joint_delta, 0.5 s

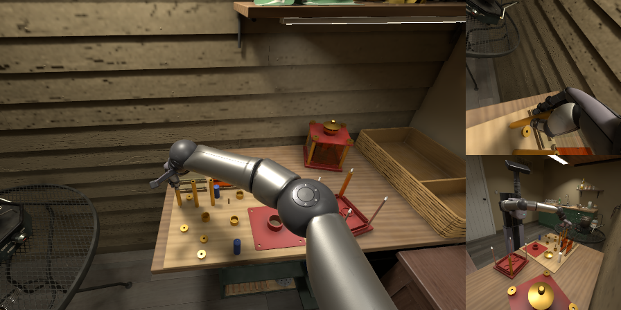R joints 101 -2 73 57 91 48 -150, 606 167 116, 0 0 -100, 83 56 0, 6, tips 13 28 105, 20 45 106, 5 48 106, -8 34 51. Torso joints 737. Base. Camera 139 -2 593, 79 -2 -61, -2 -100 0

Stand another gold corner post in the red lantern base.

R607558567513569619458494t501509498i499496499m500495498r500502498 B500500500
